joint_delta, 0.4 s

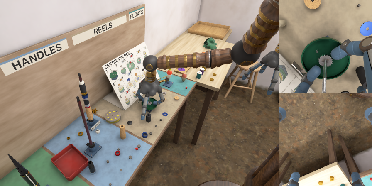R joints 26 35 -79 93 34 -99 -34, 587 9 185, 0 0 -100, 0 100 0, 195, tips 0 -110 179, 109 0 179, 0 109 179, -109 0 179. L joints -12 37 110 91 -33 -79 -7, 347 624 40, 4 -1 -100, -2 -100 1, 37, tips 0 28 163, 128 0 171, -1 -28 162, -131 0 170. Torso joints 566. Base. Camera -425 428 764, 73 25 -63, 32 -95 0

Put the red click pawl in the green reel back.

L497502500511499492497502t500501500i517500488m501499500r489500491 B500500500
